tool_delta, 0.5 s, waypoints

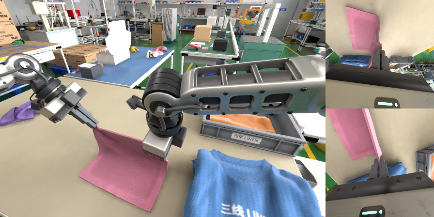R 5 315 265, 1 96 27, 40 -25 88, 3. L -216 298 355, 56 83 3, 26 -21 94, 3. Base. Head 20 34. Camera 448, 0 57 82, 100 0 0

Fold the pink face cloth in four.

R503466515480500501502 L516463508479500500497 B500500500
